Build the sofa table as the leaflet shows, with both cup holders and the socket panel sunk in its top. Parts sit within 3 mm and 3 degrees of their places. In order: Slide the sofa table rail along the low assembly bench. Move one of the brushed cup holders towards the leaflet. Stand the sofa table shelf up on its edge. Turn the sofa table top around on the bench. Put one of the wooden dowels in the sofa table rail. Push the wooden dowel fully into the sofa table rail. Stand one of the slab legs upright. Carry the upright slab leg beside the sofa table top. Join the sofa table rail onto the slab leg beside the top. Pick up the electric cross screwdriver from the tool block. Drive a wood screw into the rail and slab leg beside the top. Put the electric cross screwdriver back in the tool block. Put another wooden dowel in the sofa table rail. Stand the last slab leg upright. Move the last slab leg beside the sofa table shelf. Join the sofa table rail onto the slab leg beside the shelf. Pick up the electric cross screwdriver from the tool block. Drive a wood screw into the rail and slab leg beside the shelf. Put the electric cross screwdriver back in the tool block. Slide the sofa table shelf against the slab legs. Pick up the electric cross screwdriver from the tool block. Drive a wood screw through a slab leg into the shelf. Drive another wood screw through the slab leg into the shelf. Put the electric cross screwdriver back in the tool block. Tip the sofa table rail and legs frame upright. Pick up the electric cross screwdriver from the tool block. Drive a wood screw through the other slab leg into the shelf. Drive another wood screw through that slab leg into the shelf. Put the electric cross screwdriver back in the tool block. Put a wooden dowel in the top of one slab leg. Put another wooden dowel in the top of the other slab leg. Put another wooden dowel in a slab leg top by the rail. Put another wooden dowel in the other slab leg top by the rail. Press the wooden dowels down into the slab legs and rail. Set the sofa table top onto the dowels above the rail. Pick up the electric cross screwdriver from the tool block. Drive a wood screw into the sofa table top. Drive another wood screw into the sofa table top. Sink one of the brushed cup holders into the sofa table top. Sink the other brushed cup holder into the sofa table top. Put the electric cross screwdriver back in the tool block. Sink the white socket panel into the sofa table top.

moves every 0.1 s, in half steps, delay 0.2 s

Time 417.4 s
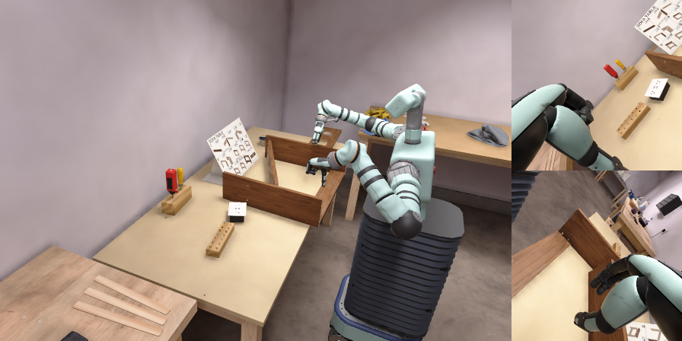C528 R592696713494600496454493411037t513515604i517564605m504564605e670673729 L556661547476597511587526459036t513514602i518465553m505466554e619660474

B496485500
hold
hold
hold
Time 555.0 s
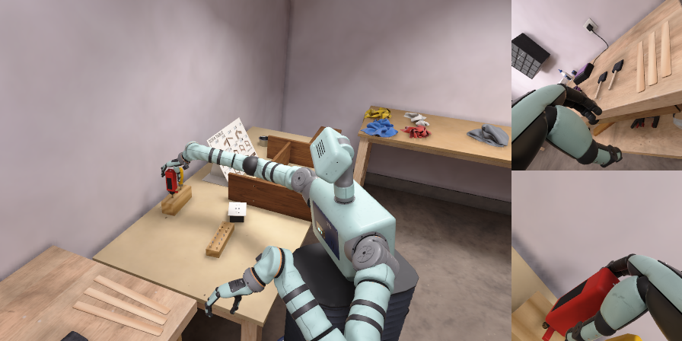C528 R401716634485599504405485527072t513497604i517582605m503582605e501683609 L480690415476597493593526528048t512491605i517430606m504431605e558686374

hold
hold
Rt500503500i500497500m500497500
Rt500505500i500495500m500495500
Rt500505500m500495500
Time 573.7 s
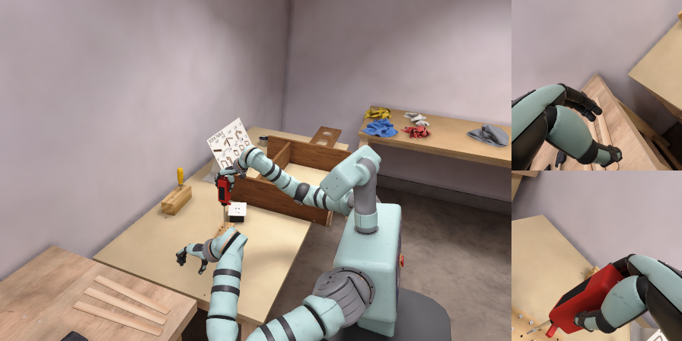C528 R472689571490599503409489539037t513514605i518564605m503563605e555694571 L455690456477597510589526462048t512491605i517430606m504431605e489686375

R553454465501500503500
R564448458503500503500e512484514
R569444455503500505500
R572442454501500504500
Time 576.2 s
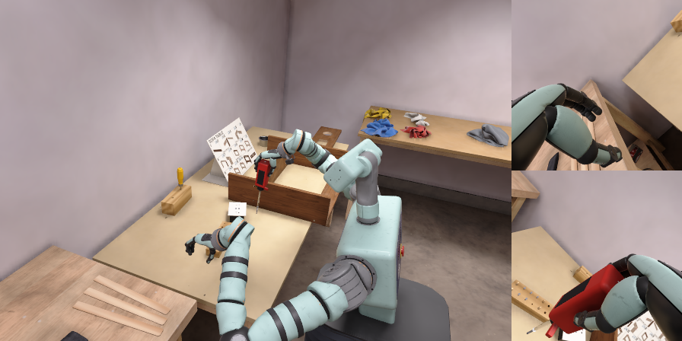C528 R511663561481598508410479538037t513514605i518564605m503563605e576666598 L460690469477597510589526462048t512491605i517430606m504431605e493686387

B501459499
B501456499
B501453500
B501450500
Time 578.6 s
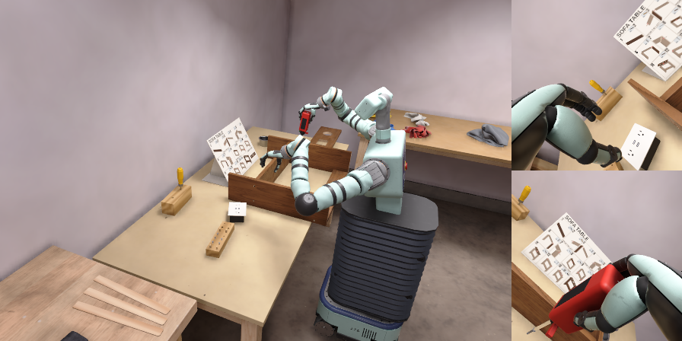C528 R573663715481598508410479539037t513514605i518564605m503563605e636666750 L522690623476597510589526462048t512491605i517430606m504431605e553686538

B502430499
B502432499
B502433500
B502435500
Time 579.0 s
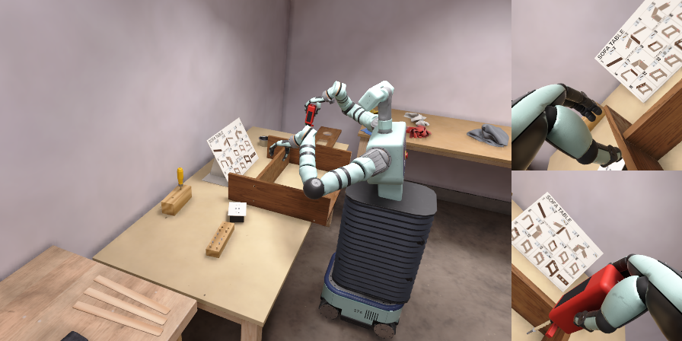C528 R585663745481598508410479539037t513514605i518564605m503563605e648666779 L533690653477597510589526461048t512491605i517430606m504431605e565686568

B502436500
B502439500
B502441500
B501443500
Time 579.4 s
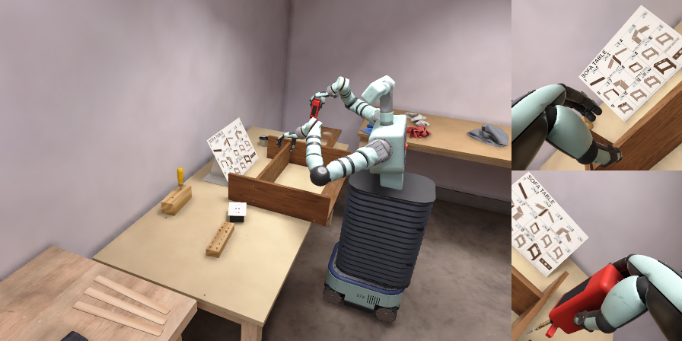C528 R595663772481598508410479539037t513514605i518564605m503563605e659666807 L544690680477597510589526461048t512491605i517430606m504431605e576686596

B501446500
B502449500
B502452500
B501455500
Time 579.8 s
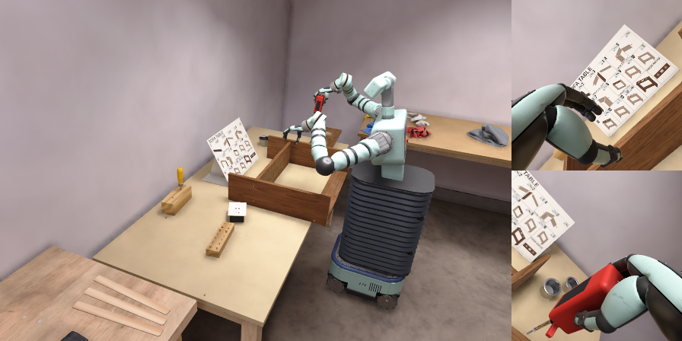C528 R605663796481598508410479539037t513514605i518564605m503563605e669666831 L554690704476597510589526461048t512491605i517430606m504431605e586686620

B501459500
B501462500
Rt500529491 B501465500
B501469500
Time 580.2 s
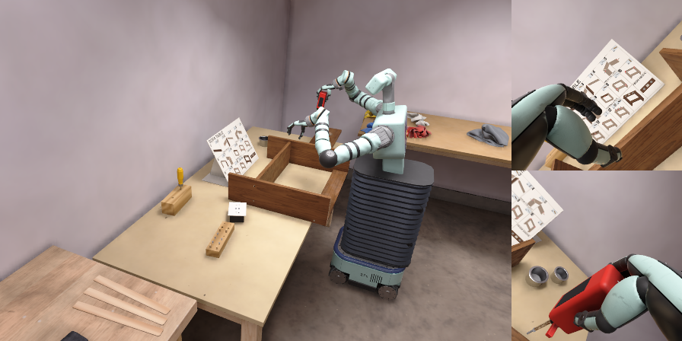C528 R612664814481598508410479539037t513514605i518564605m503563605e677666850 L561690722477597510589526461048t512491605i517430606m504431605e593686639

B501472500
B501476500
B501480500
B500483500
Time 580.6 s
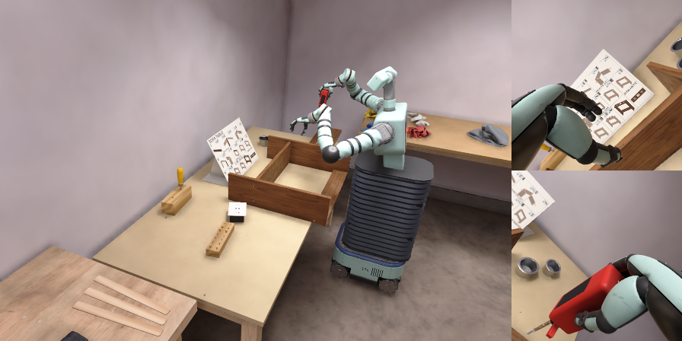C528 R617663827481598508410479539037t512514605i518564605m503563605e682666863 L566690735477597510589526461048t512491605i517430606m504431605e599686652

B500487500
B500492500
B500496500
hold
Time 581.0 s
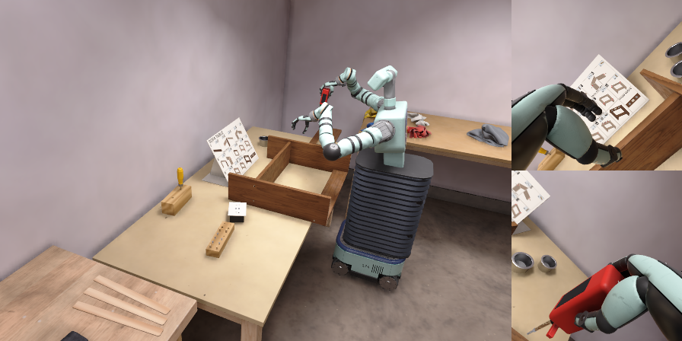C528 R620663833481598508410479539037t512514605i518564605m503563605e685666870 L569689741476597510589526461048t512491605i517430606m504431605e601686659

Rt502529491
hold
hold
hold
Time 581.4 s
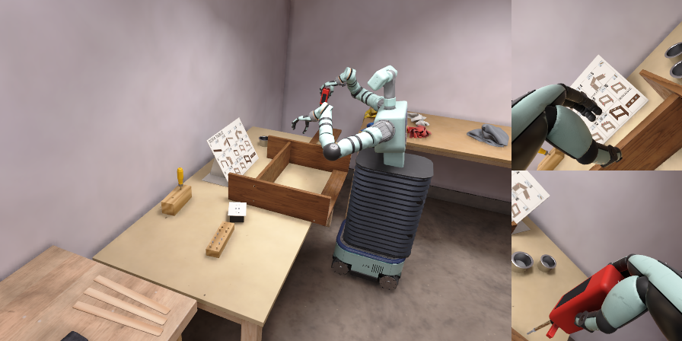C528 R620663833481598508410479539037t512515605i518564605m503563605e685666871 L568690741477597510589526461048t512491605i517430606m504431605e602686660

R500500500496500501500 L502498501
R496506499491500503500 L499502504t501493499i500504499m500503499
R492516499486498506500 L498506508t501498500i500501500m500502500
R489522503480498508500 L496508511499500497500t501494500i500504500m500503500
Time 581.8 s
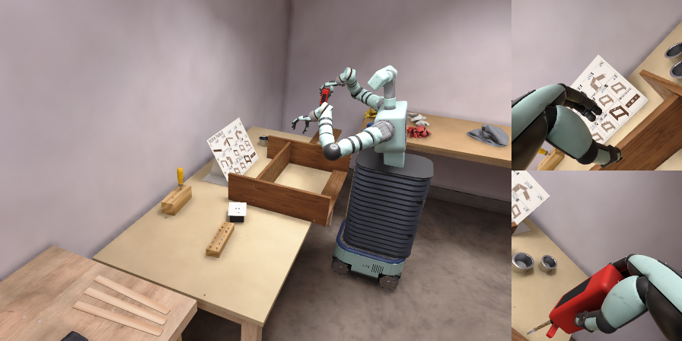C528 R620664833481598507410480539037t512515605i518564605m503563605e685667871 L569690741477597510589526461048t512491605i517430606m504431605e602686660

R484530503474500510500 L493512515t500501500i500501500m500501500
R482538505468498513500e495602482 L493514517t500501500
R480542504467498512500e497614472 L493516517499500497500
R477544505467500512500e501606465 L491516516
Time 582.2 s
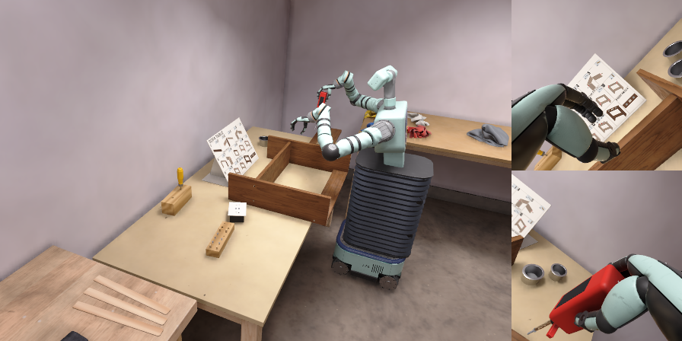C528 R615671833474596488411481542037t512515605i518564605m503563605e685679871 L567693744478597510589524461041t513487605i517434605m504434605e601687663

R478542503466500514500e505602459 L493516517501500498500
R480544502466498514500t503529491e505598453 L493518517501500498500
R480544504466498514500e506592447 L491518516499500497500
R478544503467498512500e508582442 L491516516
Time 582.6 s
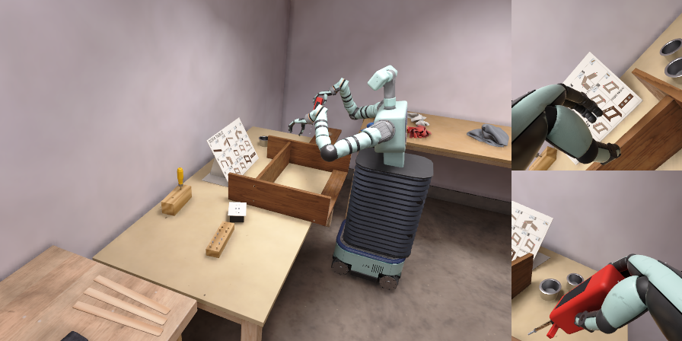C528 R610680834466588466412483545037t512515605i518564605m503563605e686703863 L565697748480597509589522461042t513488605i517434605m504434605e600691667

R478544503467498512500 L492516518
R478544503466500514500 L493516517501500498500
R479544501466500514500 L491516516499500497500
R477544501466498514500 L490514518
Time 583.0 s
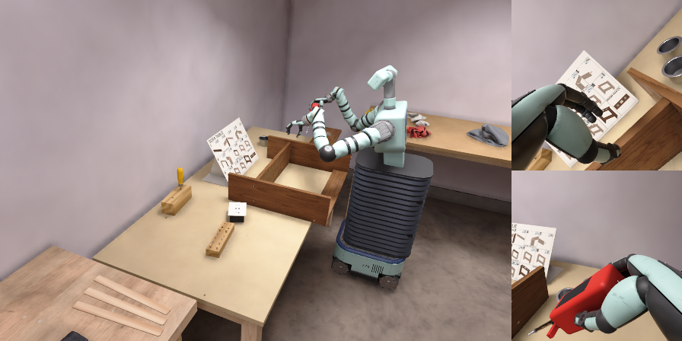C528 R604691834458569441413488548037t513515605i518564605m503563605e688721851 L562702753481598508590520461042t513488605i517434605m504434605e600693671

R477546501464498514500 L492516518499500497500
R479546501464500514500e501538437 L491516516
R479546501467500512500e496532440 L493516517
R477546499467498512500e497524451 L493516517501500498500
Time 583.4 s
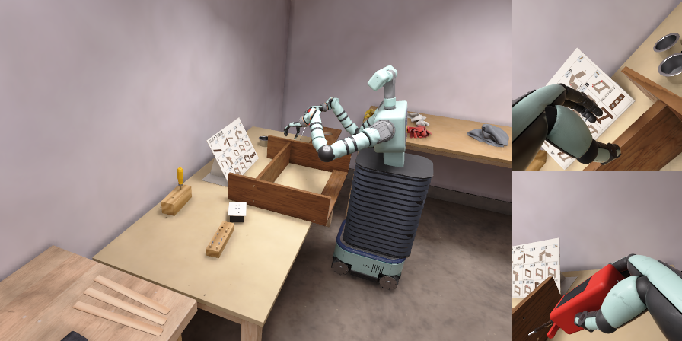C528 R598702834453546425413492549037t513515605i518564605m503563605e691733838 L559706757484598507590518461042t513488605i517434605m504434605e599695675

R477546499466498514500e505516470 L492516518
R477546501466498514500e513508487 L492516518499500497500
R478552503469500511500e507504492 L495522515
R480558502476500509500e501504492 L498526514
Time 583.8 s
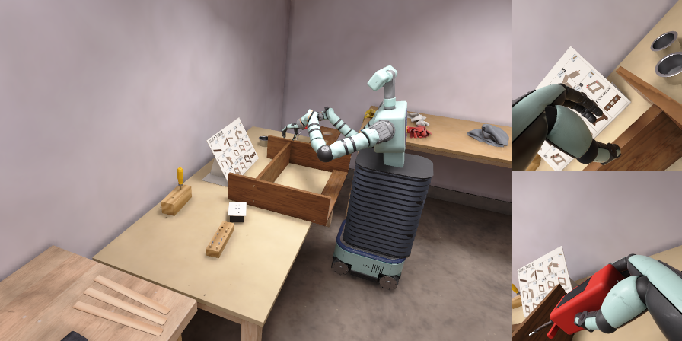C528 R592712834451520415413496549037t512515605i518564605m503563605e691738828 L557711761485599506591516461042t513488605i517434605m504434605e599698680

R483556501484500505500e499502497 L499526510500500500500
R487548502489500503500e497498503 L499522508
R491536501495500503500e496496507 L501518504
R496524501e496496507 L504512501
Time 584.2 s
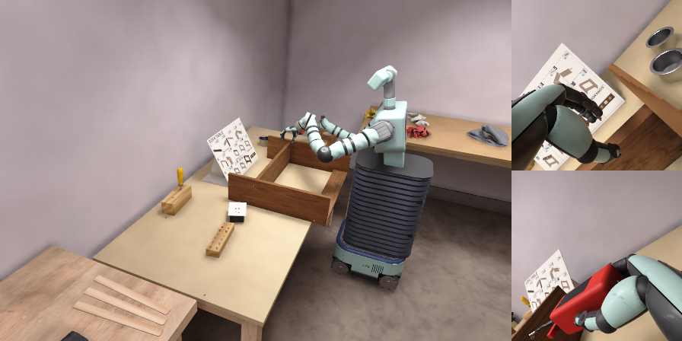C528 R588725835451503413413500549036t512515605i518564605m503563605e693739826 L556717764486599506591515461042t513488605i517434605m504434605e599700683

R500510500 L504504501
hold
L503496499
hold
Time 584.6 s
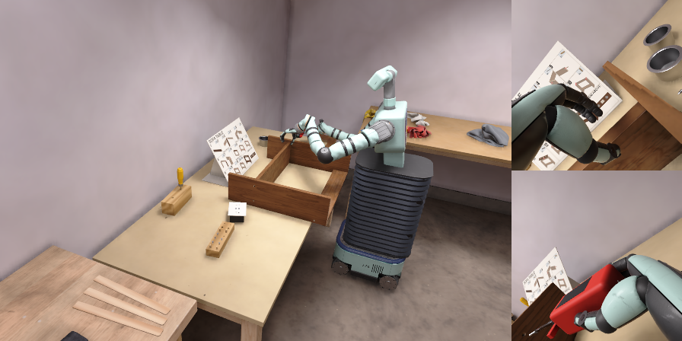C528 R586730835451501413413499549036t512515605i518564605m503563605e693739827 L556720765486599506591515461042t513488605i517434605m504434605e600702683

hold
hold
R502494501
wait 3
L505500504
L508506509
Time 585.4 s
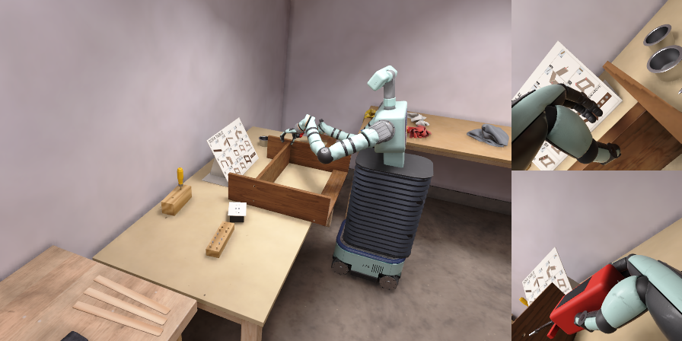C528 R586730836451501413413499549036t512515605i518564605m503563605e693739828 L556720765486599506591515461042t513488605i517434605m504434605e600702683

Rt504529491 L509514518
L513520523
L513522523
L511526518
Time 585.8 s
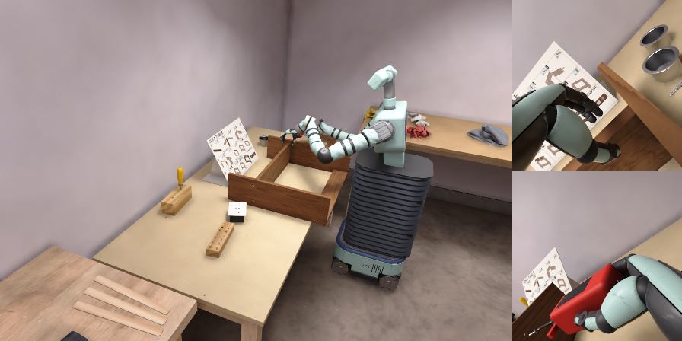C528 R586730836451501413413499549036t513515605i518564605m503563605e693739828 L557723768486599506591515461042t513488605i517434605m504434605e600703685

L509530511
L507532504
L504532501
L501528503
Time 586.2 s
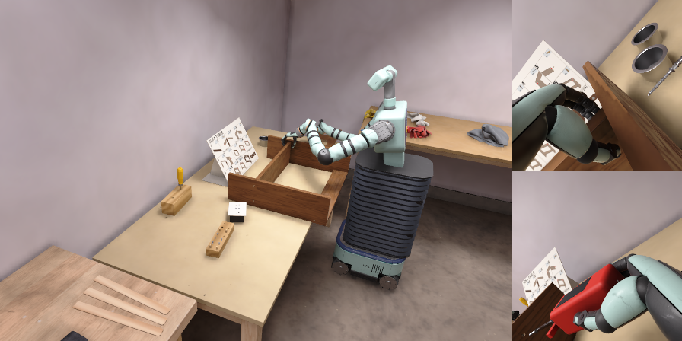C528 R586730836451501413413499549036t513515605i518564605m503563605e693739828 L559730772486599506591515461042t513488605i517434605m504434605e602707688

L503522503
L505514504
L503506503
L504502501
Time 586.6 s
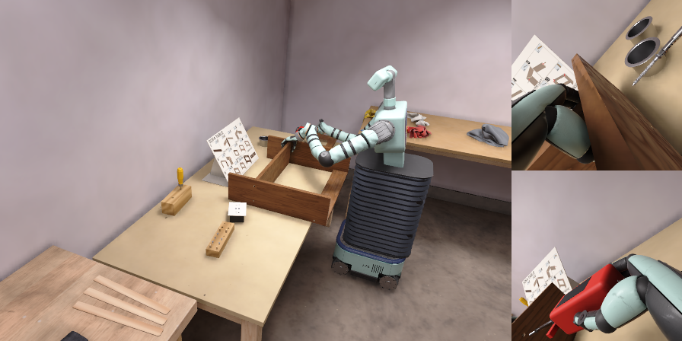C528 R586730836451501413413499549036t513515605i518564605m503563605e693739828 L559737773486599506591515461042t513488605i517434605m504434605e604710689

hold
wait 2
Lt500495500i500505500m500505500
hold
Lt500495500i500505500
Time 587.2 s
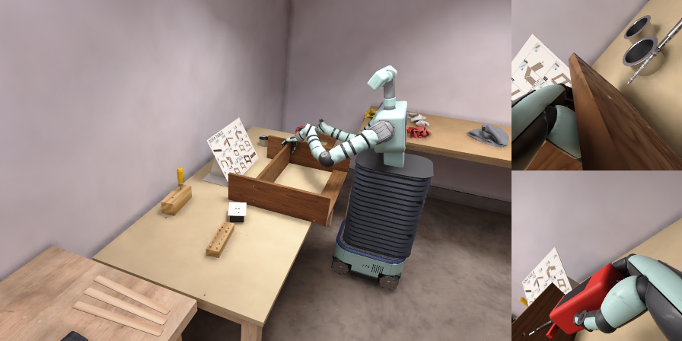C528 R586730836451501413413499549036t513515605i518564605m503563605e693739828 L559738773486599506591515461042t513488605i517434605m504434605e604711689

Lt500496500i500505500m500504500
Lt500496500i500505500m500504500
Lt500496500i500505500m500504500
Lt500495500i500505500m500504500
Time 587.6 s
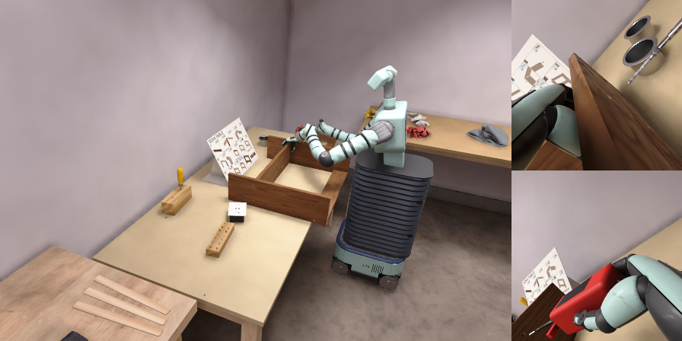C528 R586730836451501413413499549036t513515605i518564605m503563605e693739828 L559738773486599506591515461032t513483605i517439605m504438605e604711689

Lt500495500i500505500m500504500
Lt500495500i500505500m500504500
Lt500495500i501500500m500504500
Lt500497500m500504500
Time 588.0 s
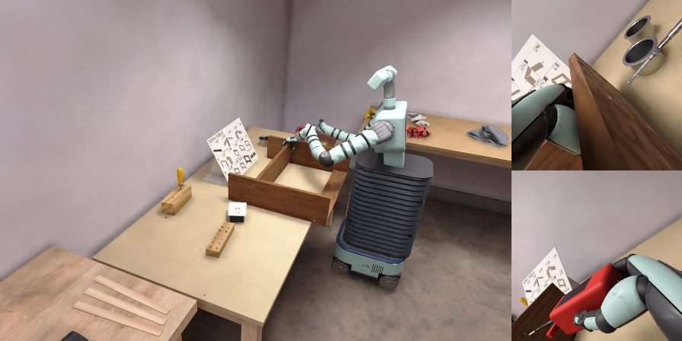C528 R586730836451501413413499549036t513515605i518564605m503563605e693739828 L559738773486599506591515461020t513478605i517446605m504444605e604711689

Rt502529491 Lt500498499i500503499m499500500
Lt502480493i499515495m500506497
Lt504464481i498526488m500512494
Lt507456470i498532482m501517492
Lm501516492
Lt507457471
Lt505462477i498528485m500514493
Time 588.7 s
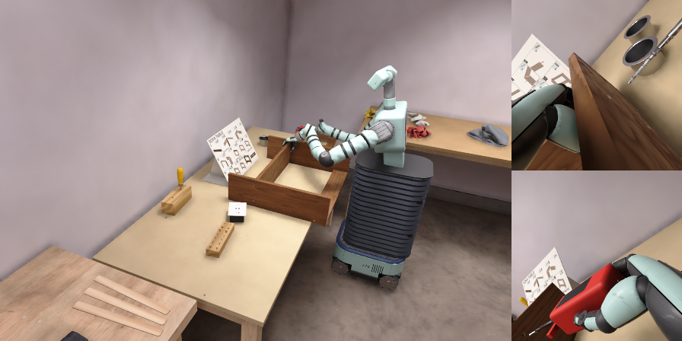C528 R586730836451501413413499549036t513515605i518564605m503563605e693739828 L559738773486599506591515461012t513473604i518448605m504447605e604711689

Lt504468483i498524488m500512494
Li498524489m500512495
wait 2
L502494501t505464479i497527486m500514493
L502492501t506461475i497530483m500515492
L500490500t507458471i497532481m501517491
L500488500
L502488501
